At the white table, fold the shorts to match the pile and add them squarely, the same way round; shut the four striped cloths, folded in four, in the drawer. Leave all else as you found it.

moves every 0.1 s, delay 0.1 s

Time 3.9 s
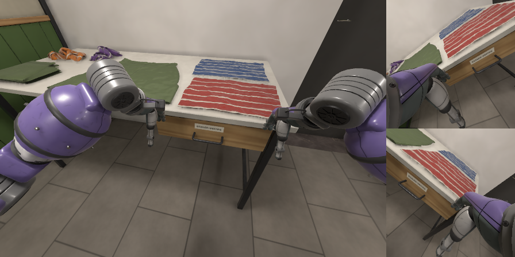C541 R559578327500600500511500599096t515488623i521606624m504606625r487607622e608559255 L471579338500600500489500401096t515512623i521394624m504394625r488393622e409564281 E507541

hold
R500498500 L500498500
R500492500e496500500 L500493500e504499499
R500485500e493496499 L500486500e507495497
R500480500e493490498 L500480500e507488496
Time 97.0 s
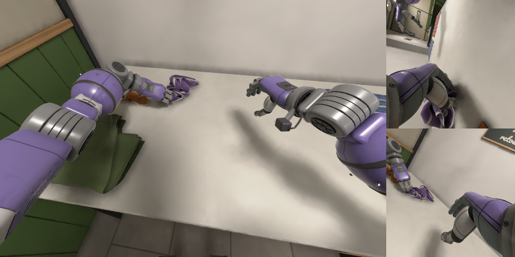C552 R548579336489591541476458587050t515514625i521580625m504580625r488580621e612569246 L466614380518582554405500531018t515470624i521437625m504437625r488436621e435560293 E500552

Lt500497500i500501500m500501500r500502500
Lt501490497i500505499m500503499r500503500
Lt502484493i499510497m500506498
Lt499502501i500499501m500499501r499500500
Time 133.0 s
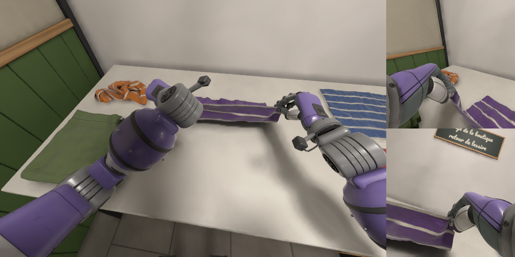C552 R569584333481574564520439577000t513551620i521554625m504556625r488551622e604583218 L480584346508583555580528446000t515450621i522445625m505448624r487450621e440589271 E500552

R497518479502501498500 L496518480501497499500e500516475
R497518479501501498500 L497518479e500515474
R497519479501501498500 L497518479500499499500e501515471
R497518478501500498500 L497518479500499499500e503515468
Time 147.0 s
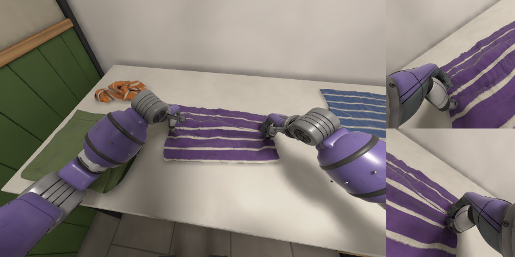C552 R569616332495600503515498599000t515549620i524557625m505558624r487553622e609575243 L483616342505600499485499401031t515475625i521431625m504428625r487430621e425587268 E500552

L499504499505500499500
Ri496478489 L500504499504500499500m500504500
Rr500499500 Lm500505499
hold
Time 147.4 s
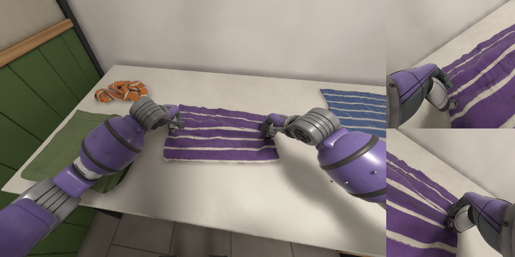C552 R569616332495600503515498599000t514549620i522557625m504558624r487553622e609575243 L483616342506600506485507401031t514476624i521431625m504427626r487430621e423588265 E500552

Ri498477489 L500505501t501500500
Lm500501500
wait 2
Lt501498500i500501500m500501500r500504500
L500505502t501490498i500505499m500503499r500505500
Lt500496500i500504500m500504500r500503500
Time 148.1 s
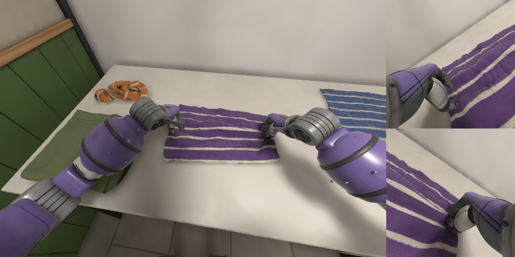C552 R569616332495600503515498599000t514549620i522557625m504558624r487552622e609575243 L483616342506600506485507401030t515476624i521431625m504431625r487431622e423588265 E500552

L500504503i500503500m500505500r500504500
L501504503t500500501i500503500m500504500
L501504503t500498501i500504500m500505500r500505500
L500504503m500505500
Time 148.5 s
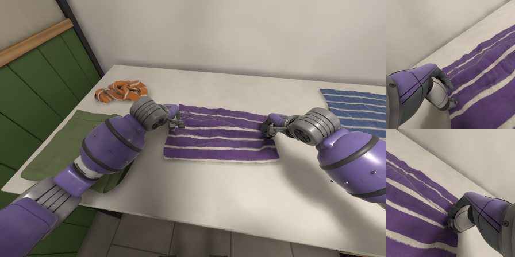C552 R569616332495600503515498599000t514549620i522557625m504558624r487552622e609575243 L483616343506600506485507401021t515472624i521436625m504436625r487437622e423588265 E500552

L500505504t500495500i500503500m500505500r500505500
L500505504t500494500i500504500m500505500r500504500
L500505503m500505500r500505500
L500505503t501494500i500504500m500505500r500505500
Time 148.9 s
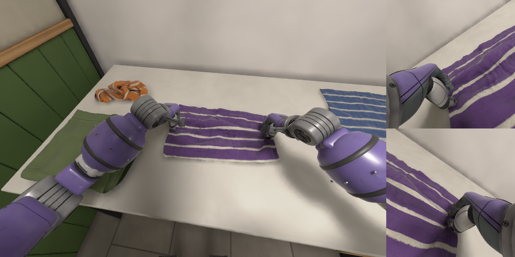C552 R569616332495600503515498599000t514549620i522557625m504558624r487552622e609575243 L483616344506600506485507401013t514469625i521440625m504442625r487442622e424587266 E500552

Lt501494500i500504500m500505500r500505500
Lt500493500i500504501m500505500r500505500
Lt500493499i500504500m500505500r500506500
Lt500498499i500506500m500503500
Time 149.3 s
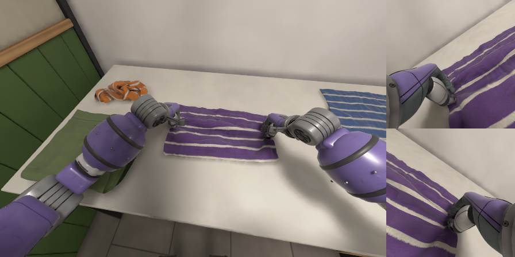C552 R569616332495600503515498599000t514549620i522557625m504558624r487552622e609575243 L483616345506600506485507401004t515465625i521445626m504447626r487448622e424587266 E500552

Li500506499m500500499
Li500505499
Lt502482494i499508496m500505498
Lt504467486i498515492m501510496
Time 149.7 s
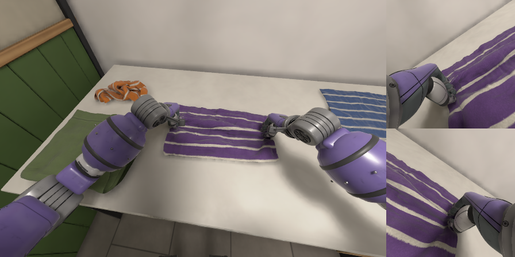C552 R569616332495600503515498599000t514549620i522557625m504558624r487552622e609575243 L483616345506600507485508401000t515463625i522450625m504448625r487453622e424587266 E500552

Lt506458476i497520488m501514493
hold
hold
hold
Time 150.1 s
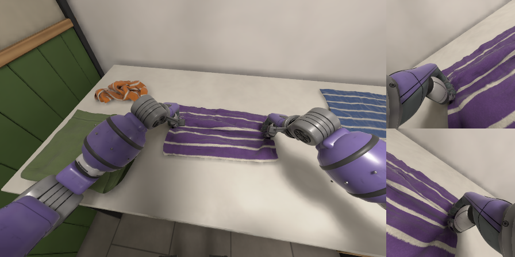C552 R569616332495600503515498599000t514549620i522557625m504558624r487552622e609575243 L483616345506600507485508401000t515457623i521452624m506447625r487453622e424587266 E500552

L501502500499500500500t506464479i497520489
L501498500498500500500t504473486i498513493m498510495r500498500
L502494501498500500500t501494497i499499499m498501498r500492500
L501490501498500500500t501504501i500494501m498498500r500492500
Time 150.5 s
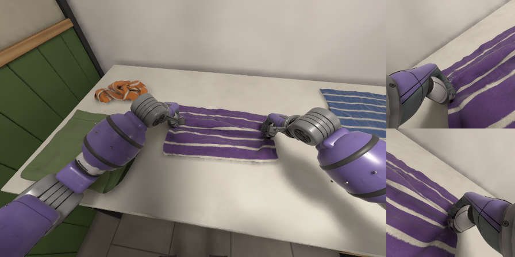C552 R569616332495600503515498599000t514549620i522557625m504558624r487552622e609575242 L483615345506600505485506401000t514457623i520451625m505447626r487452622e424587266 E500552

L500489501498500500500t501512501i501487501m500491500r501492500
L500492502t501508502i500494501m500495500r500496500
L501496501t500509501i500493500m500493500r500493500
Lt500506500i500495500m500494500r500492500
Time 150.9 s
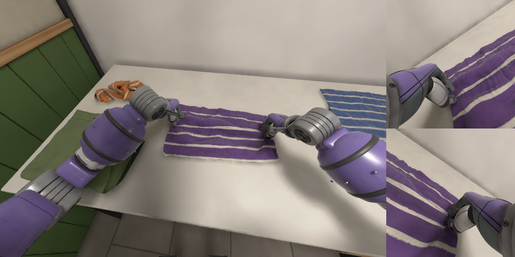C552 R569616332495600503515498599000t514549620i522557625m504558624r487552622e609575243 L483611345506600503485504401010t515466625i521440626m504440625r488443622e425586269 E500552

hold
Lm500498500
hold
Lt500502500i500498500m500498500r500498500
L500501501t500503500i500497500m500497500r500497500
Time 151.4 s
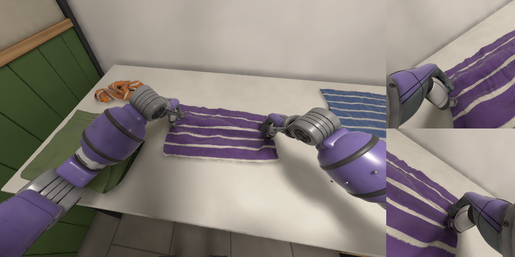C552 R569616332495600503515498599000t514549620i522557625m504558624r487552622e609575243 L483611345506600503485504401021t515471624i521436626m504435625r488435622e425586269 E500552

Li500497500r500497500
hold
Lt500502500i500498500m500498500r500498500
L501500501t500503500i500497500m500497500r500497500
Lt500503500
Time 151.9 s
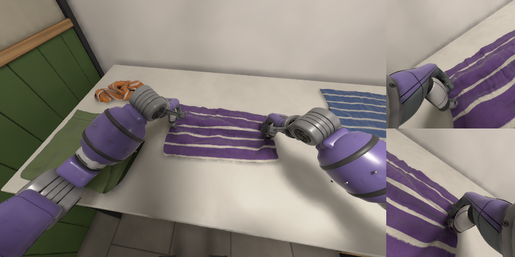C552 R569616332495600503515498599000t514549620i522557625m504558624r487552622e609575243 L483611345506600503485504401027t515474624i521432626m504432625r488431622e425586269 E500552

hold
Lt500502500i500498500m500498500r500498500
L500500501t500504500i500497500m500497500r500497500
Lt500503500r500497500
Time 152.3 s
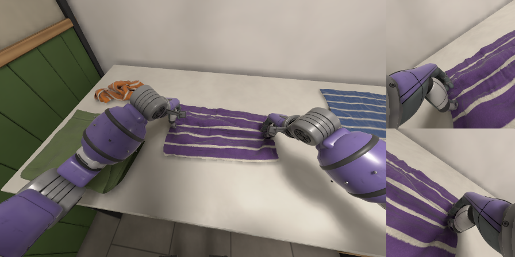C552 R569616332495600503515498599000t514549620i522557625m504558624r487552622e609575243 L483611345506600503485504401034t515477624i521429626m504428625r488428622e425586269 E500552

hold
Lt500502500i500498500m500498500r500498500
Lt500503500i500497500m500497500r500497500
Li500497500
hold
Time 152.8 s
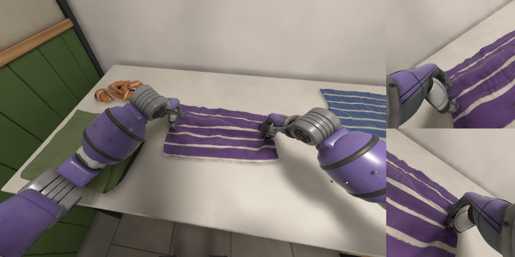C552 R569616332495600503515498599000t514549620i522557625m504558624r487552622e609575243 L483611345506600503485504401042t514482624i521425626m504424625r488424622e425585269 E500552

Lt501502500i500498500m500498500r500498500
L501500501t501504500i500497500m500497500r500497500
Lm500497500r500497500
Lt500502500
Lt500502500i500498500m500498500r500498500
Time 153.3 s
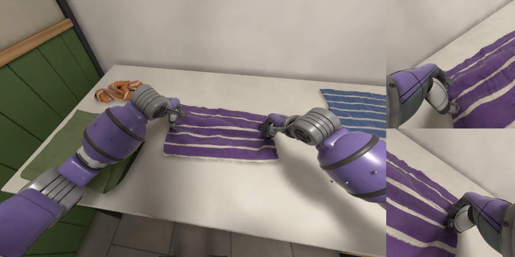C552 R569616332495600503515498599000t514549620i522557625m504558624r487552622e609575243 L484611346506600503485504401049t515485624i521421626m504421625r488421622e425585269 E500552

L500501501t500503500i500496500m500497500r500497500
Li500497500
L500500501
Lt500502500i500498500m500498500r500498500
Lt500504500i500497500m500497500r500496500
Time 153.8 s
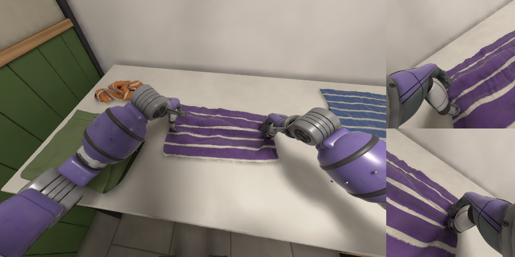C552 R569616332495600503515498599000t514549620i522557625m504558624r487552622e609575243 L484611346506600503485504401056t515488624i521418626m504418625r487417622e425585269 E500552

Lm500497500r500497500
hold
Lt500502500i500498500m500498500r500498500
L501500501t500503500i500497500m500497500r500497500
Li500497500m500497500
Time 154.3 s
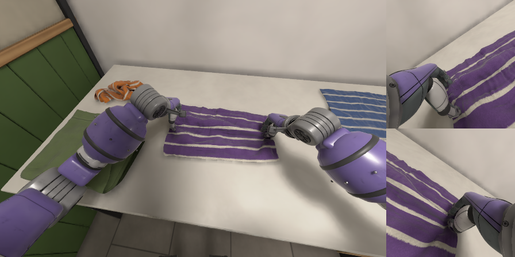C552 R569616332495600503515498599000t514549620i522557625m504558624r487552622e609575243 L484611346506600503485504401063t515492624i521415626m504414625r487414622e425585269 E500552

hold
L500501500t500502500i500498500m500498500r500498500
L500503501t500502500i500498500m500498500r500498500
L500505501t500502500
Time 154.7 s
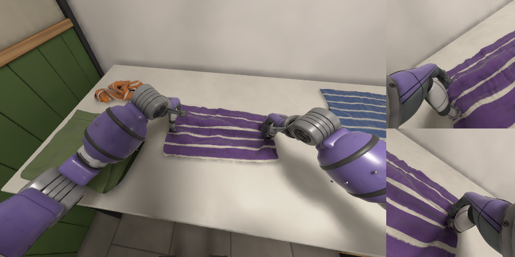C552 R569616332495600503515498599000t514549620i522557625m504558624r487552622e609575243 L484611346506600503485504401068t515495624i521411626m504411625r487411622e426585270 E500552

L501509500
L501512500
L500511500
L499508500
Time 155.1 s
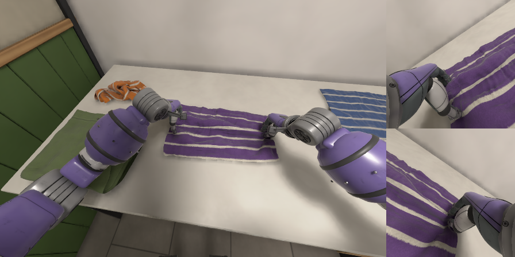C552 R569616332495600503515498599000t514549620i522557625m504558624r487552622e609575243 L484614346506600503485504401071t515496624i521410626m504410625r487410622e426586269 E500552

L500504501
L500504500
hold
hold
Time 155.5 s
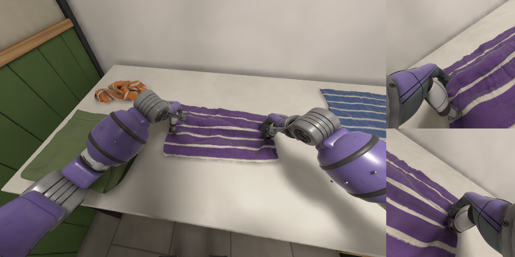C552 R569616332495600503515498599000t514549620i522557625m504558624r487552622e609575243 L484616346506600503485504401072t515497624i521410626m504410625r487410622e426587268 E500552

Lt500498501i500501500m500501500r500501500
Lt500494501r500505500
Lt500489500i499504500m500503500
Lt501483499i499507500m500504499
Lt501475498i499511500m500506499
Lt502467494i500517498m500511499r500504500
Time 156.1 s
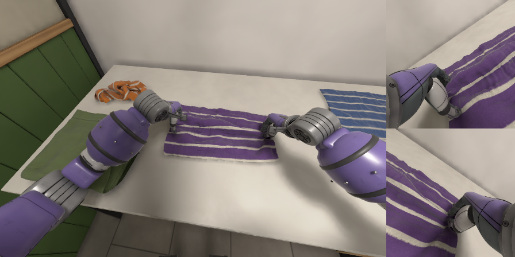C552 R569616332495600503515498599000t514549620i522557625m504558624r487552622e609575243 L484616346506600502485503401062t515491624i521414626m504413625r487414622e426587269 E500552

Lt502479496i500513498m500511499r500508500
Lt501492499i500508499m500510500r500512500
Lt500502501m500507500r500511500
L500502499t499507503i500499501m500502501r500505500
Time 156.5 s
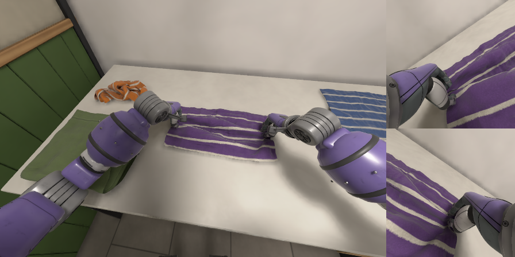C552 R569616332495600503515498599000t514549620i522557625m504558624r487552622e609575243 L484616346506600503485504401020t517463620i520430624m504425624r487422622e426587268 E500552

Lt499512503i500496501r500499500
Lt499517503i501493501m500496502r500495500
L499502499t499514502i501497500m500499501r500499500
Lt499513502m500499501
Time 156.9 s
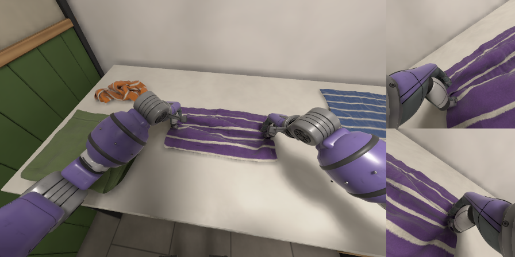C552 R569616332495600503515498599000t514549620i522557625m504558624r487552622e609575243 L484616346506600504485505401029t516470623i521427625m504427625r487425622e426587268 E500552

Lt499505501i500503500m500503500r500503500
L500504499t500497500m500501500r500505500
Lt501485497i499508499m500504499r500505500
Lt502470490i499516496m500509497r500504500
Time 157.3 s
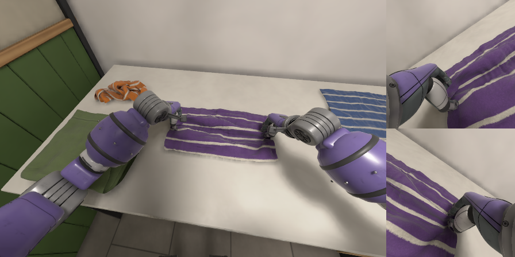C552 R569616332495600503515498599000t514549620i522557625m504558624r487552622e609575243 L484616346506600503485504401034t515476624i521428625m504427625r487428622e426587268 E500552

L499503500501500500500t504462483i499522493m501513496r500503500
Lt503472486i500518494m501511497r500504500
L500501499t503480490i500516494m500509498r500505500
Lt503480489i499517494m500508498r500505500
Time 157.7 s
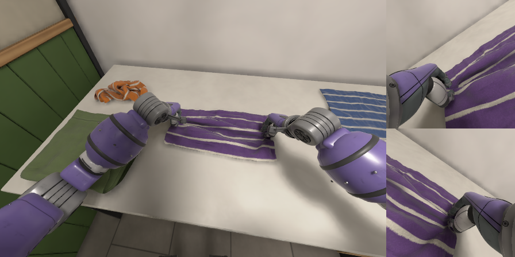C552 R569616332495600503515498599000t514549620i522557625m504558624r487552622e609575243 L484617346506600504485505401000t517453618i521438623m505437622r487433622e426587267 E500552

Lt503479488i499519493m500509498r500504500
Lt503478487i499520492m500509497r500504500
Lt503477487i499521492m500509497
Lm501510497r500502500
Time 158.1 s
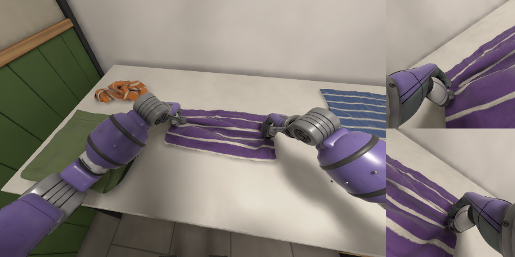C552 R569616332495600503515498599000t514549620i522557625m504558624r487552622e609575243 L484616346506600504485505401000t517453619i521438624m504439623r487439622e425587267 E500552

L500501499t504476487i500522492m501510497r500502500
Lt504475486i501523491r500502500
L500502499500500500500t504475485m500510496r500502500
Lt504474485i502524490m500511496r500502500
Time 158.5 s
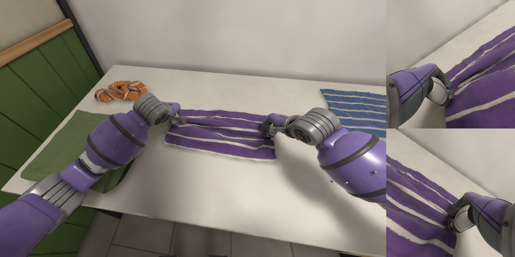C552 R569616332495600503515498599000t514549620i522557625m504558624r487552622e609575243 L484616345506600504485505401000t516452619i518438625m504440624r487442622e425587267 E500552

hold
Lt503474484m501512495
Lt503472483i491521491r500502500
Lt503472483i489519492
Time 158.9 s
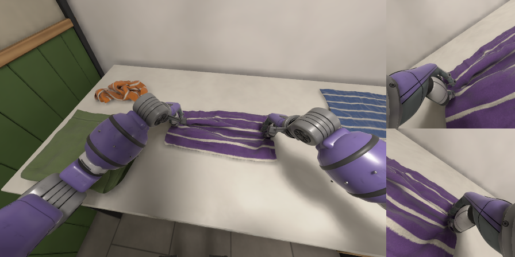C552 R569616332495600503515498599000t514549620i522557625m504558624r487552622e609575243 L484616345506600505485506401000t518453620i531442624m503439625r487443622e425587267 E500552

Lm501514495
Lt504472483i491521491
Li496524489
Lm502514494r500501500
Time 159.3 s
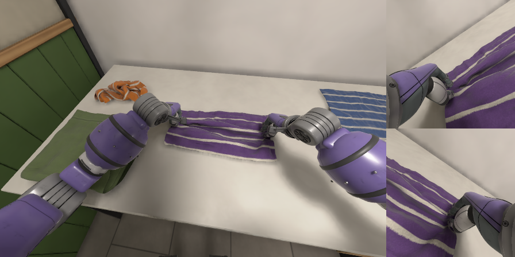C552 R569616332495600503515498599000t514549620i522557625m504558624r487552622e609575243 L484616345506600505485506401000t515452620i521439625m503439625r487445622e425587267 E500552

hold
Lt506472483
R500501500 L500502500
R500497500 L500498500
R500490501 L500491500
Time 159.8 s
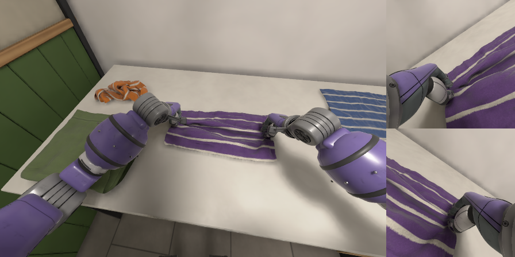C552 R569616331495600503515498599000t514549620i522557625m504558625r487552622e609575243 L484616345506600505485505401000t515452620i522439625m504439626r487446622e425587267 E500552

R500481501 L500481501i498525489
R500475500 L499474500e497491509
R500472498503500500500 L500472498503500500500e495492506
R500473496506500499500 L499474495506499499500m501515493r500501500
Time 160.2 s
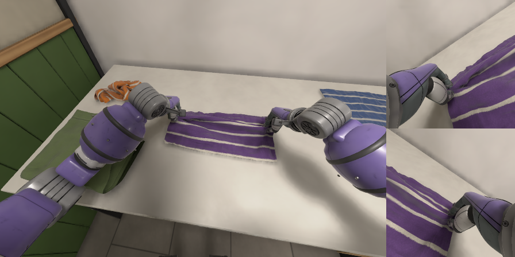C552 R569607332495600503515498599000t514549620i523557625m504558625r487552622e610573244 L484607345506600505485506401000t515452620i521440626m504439626r487446622e425585269 E500552

R500473495508500499500 L499473493507499499500
R499474494509500499500 L499473492507500499500
R499473494509500499500 L499473493508500499500
R499474494509500499500 L499474493508499499500
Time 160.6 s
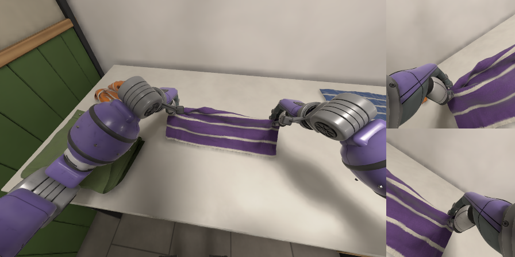C552 R569596330497599516515485598000t514549621i523557625m504558625r487552622e613569241 L483595343508598516486517402000t515452620i521440626m504439626r487447622e422584269 E500552

R499474494509500499500 L499474493508499499500
R500474494509500498500e509487493 L499473492508500498500
R500474494508500498500 L499474492508500499500
R499475495508499499500 L499476493508499499500
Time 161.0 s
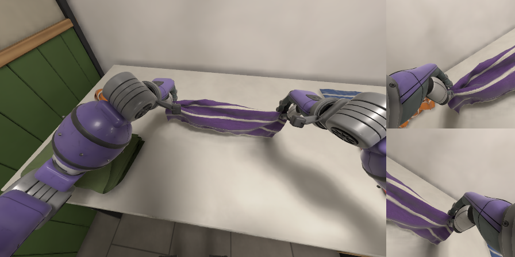C552 R569584328499596529514472595000t514549621i523556625m504558625r487552622e617564238 L483584340509596528487529405000t514452620i521439626m504439626r487447622e420583268 E500552

R499479496507499499500 L499479495507499499500
R500485497505500499500 L499485496504500499500e496496502
R500492498 L500492498502500500500
R500498500501500500500
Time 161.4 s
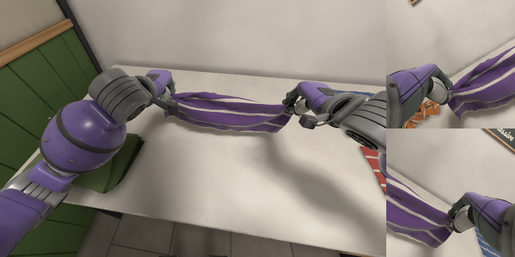C552 R569576326500593537513463592000t514548621i522556625m504557625r487552622e619561236 L483575338510593536488537408000t514452620i521439626m504439626r487447622e419582269 E500552

hold
R500500500t507530481
hold
hold
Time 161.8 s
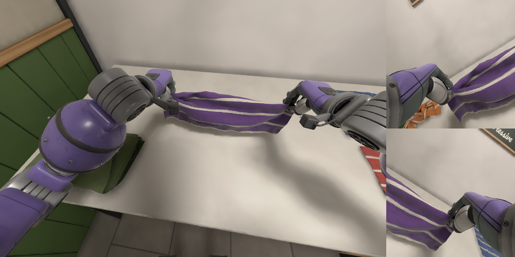C552 R568575326500593538513463592000t514548621i522556625m504557625r487552622e619560236 L483575338510593536488537408000t514452620i521439626m504439626r487447622e419582269 E500552

hold
hold
hold
hold
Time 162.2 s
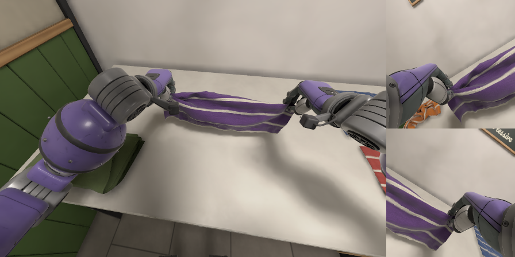C552 R568575326500593538513463592000t514548621i523556625m504557625r487552622e619560236 L483575338510593536488537408000t514452620i521439626m504439626r487447622e419582269 E500552

hold
hold
hold
hold
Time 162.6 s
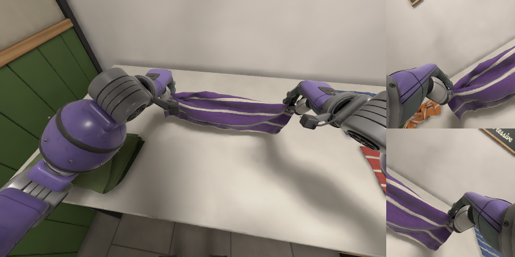C552 R568575326500593538513463592000t514548621i523556625m504557625r487552622e619560236 L483575338510593536488537408000t514452620i521439626m504439626r487447622e419582269 E500552

hold
hold
hold
hold
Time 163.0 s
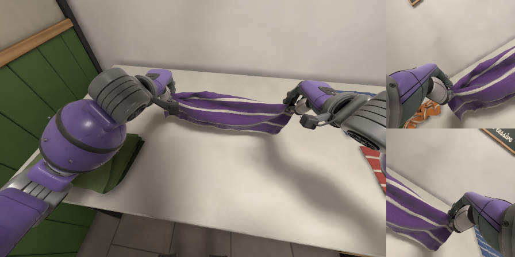C552 R568575326500593538513463592000t514548621i523556625m504557625r487552622e619560236 L483575338510593536488537408000t514452620i521439626m504439626r487447622e419582269 E500552

hold
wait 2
B499499500
B496496499
L500500500 B491491499
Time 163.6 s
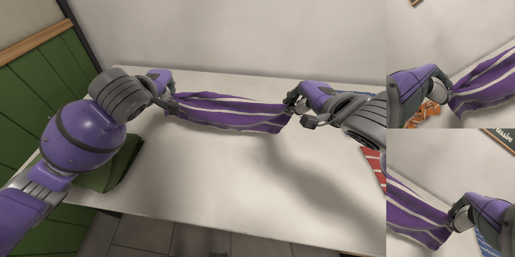C552 R569575326500593538513463592000t514548621i523556625m504558625r487552622e619560236 L483576338510593536488537408000t514452620i521439626m504439626r487447622e419582269 E500552

B486485498
B482480497
B478476497
B475472497
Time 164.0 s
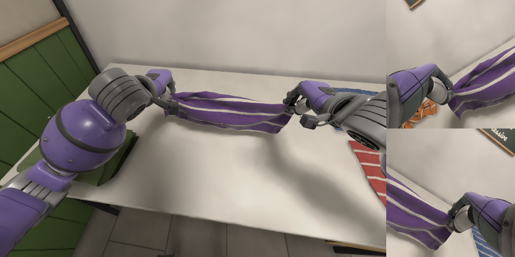C552 R569575326500593538513463592000t514548621i523556625m504557625r487552622e618560237 L483576338510593536488537408000t514452620i521439626m504439626r487447622e418582270 E500552

B472469496
B470467495
B469465495
B468463495
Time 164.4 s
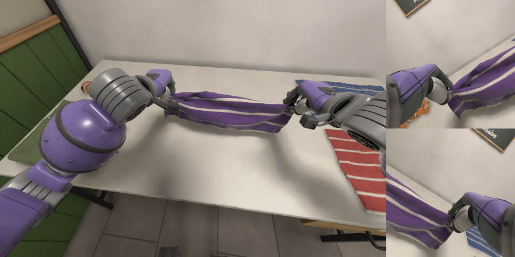C552 R568575326500593538513463592000t514548621i523556625m504557625r487552622e617560238 L483576338510593536488537408000t514452620i521439626m504439626r487447622e417582270 E500552

B467464495
B467464496
R499500500 B468464496
B470466496
